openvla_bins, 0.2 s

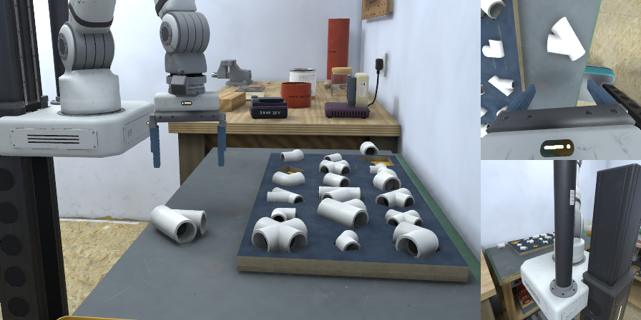R -93 -1 943, 1 97 24, -100 2 -6, 105. Base. Camera 349, -1 -97 -24

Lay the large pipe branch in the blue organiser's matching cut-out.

123 134 116 127 186 142 242 128 128 128
